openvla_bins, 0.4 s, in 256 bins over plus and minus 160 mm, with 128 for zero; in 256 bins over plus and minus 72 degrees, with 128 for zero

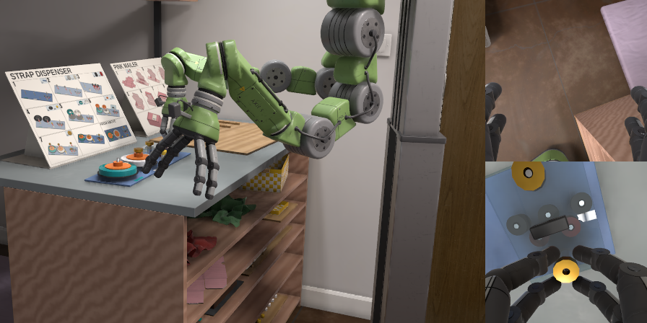R -210 -60 1849, -2 97 25, 58 -19 79, 12, tips 18 -13 146, 18 15 146, -18 14 146, -18 -14 147. L -128 36 1143, -35 93 -3, -74 -26 62, 126, tips 18 74 147, 18 -74 147, -18 -74 147, -18 74 147. Base. Camera 449, 3 -97 -24

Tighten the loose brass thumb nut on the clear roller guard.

128 128 128 128 144 133 0 128 133 128 128 123 128 128 123 128 128 133 128 128 128 128 128 128 128 255 128 128 128 128 128 128 128 128 128 128 128 128 128 128 128
